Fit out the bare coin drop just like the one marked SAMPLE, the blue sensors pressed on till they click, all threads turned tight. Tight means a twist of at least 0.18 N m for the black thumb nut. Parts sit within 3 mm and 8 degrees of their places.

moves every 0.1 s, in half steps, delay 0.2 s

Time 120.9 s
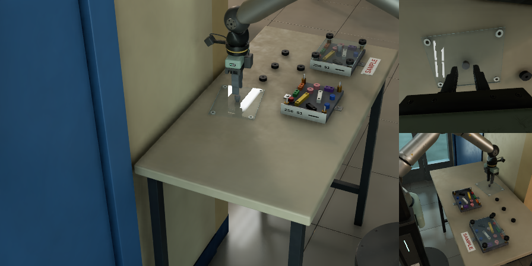C534 R526750671501600500529500596030e593643634

R500500500
R500508500
R500522500
R500530500
R500528500
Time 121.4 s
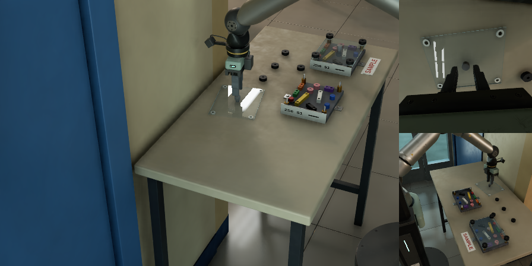C534 R526752671500600500530500595030e593644634

R500520500
hold
hold
R500500500500500500470
hold
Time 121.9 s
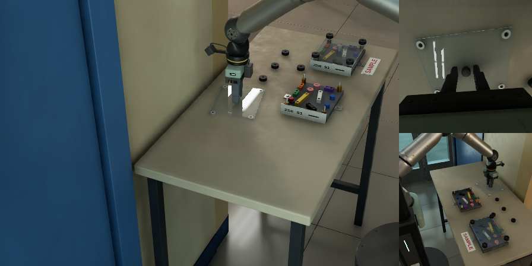C534 R526758671500600500530500595030e591647635

hold
hold
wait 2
R502478500
R506454500
R526430498500502500500
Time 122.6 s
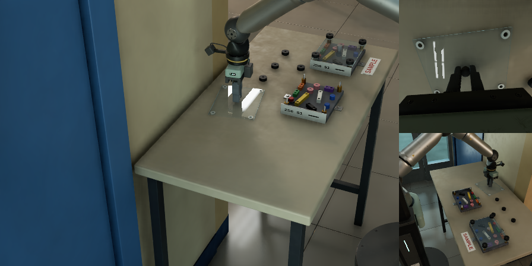C534 R526757671500600500530500595017e591647635

R552424497500506500500
R582444495500508500500
R604476494500510500500
R612494493500510498500
R614498493500510498500
